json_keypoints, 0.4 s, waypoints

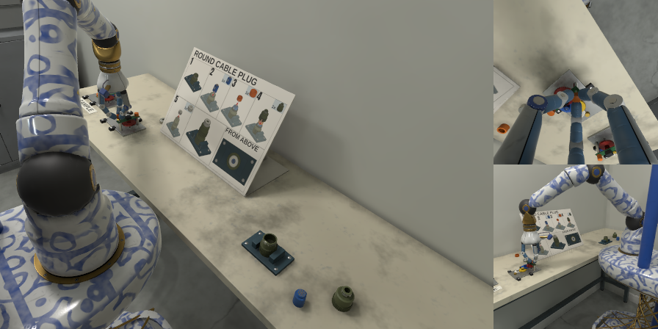R 362 452 68, 0 0 -100, -33 94 0, 10, tips 0 -12 147, 12 6 146, -11 8 146. Base. Camera -25 -487 612, 59 54 -60, 72 -69 9
{"arm": {"points": [362.6, 451.8, 187.6, 367.5, 437.4, 67.6, 357.4, 466.1, 67.6], "thumb": [0.0, -12.1, 146.6], "index": [12.3, 5.9, 146.3], "middle": [-11.2, 7.9, 146.4]}, "base": [0.0, 0.0, 0.000]}

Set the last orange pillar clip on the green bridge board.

{"arm": {"points": [362.7, 451.3, 180.9, 366.6, 441.8, 60.9, 359.9, 460.6, 60.9], "thumb": [0.0, -9.1, 145.3], "index": [8.3, 4.9, 144.3], "middle": [-8.2, 4.9, 144.4]}, "base": [0.0, 0.1, 0.000]}
